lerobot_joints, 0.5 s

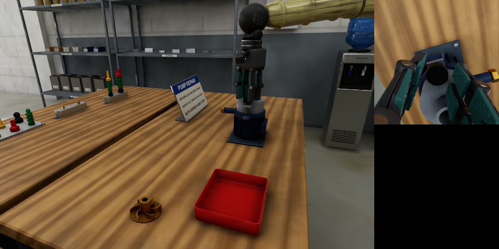R joints 147 46 42 103 -55 -83 155, 693 -312 187, 0 0 -100, 89 -46 0, 39. Torso joints 424. Camera 491 471 390, 46 -81 -36, -88 -48 -3
{"j1.pos": 147.5, "j2.pos": 46.3, "j3.pos": 41.9, "j4.pos": 102.6, "j5.pos": -55.2, "j6.pos": -83.3, "j7.pos": 155.5, "grip.pos": 35, "t1.pos": 424.4}

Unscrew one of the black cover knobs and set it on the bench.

{"j1.pos": 146.7, "j2.pos": 46.8, "j3.pos": 42.0, "j4.pos": 103.6, "j5.pos": -56.5, "j6.pos": -82.2, "j7.pos": 156.5, "grip.pos": 13, "t1.pos": 424.3}
